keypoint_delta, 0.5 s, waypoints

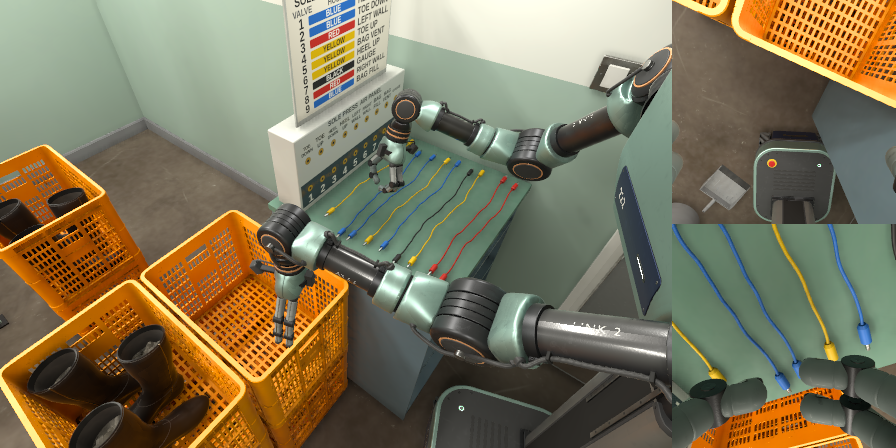R 110 699 816, -24 96 -17, 52 -2 -85, 18, tips 0 -18 129, 12 17 130, -12 17 130. L -91 694 429, 0 100 0, 32 0 95, 126, tips 0 75 145, 12 -74 147, -12 -74 147. Base. Camera 823, -1 72 69, 100 2 0

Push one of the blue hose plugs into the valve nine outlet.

R500500500498500504503500496t500500500i500500500m500500500 L500500500500500500500500500 B482461621
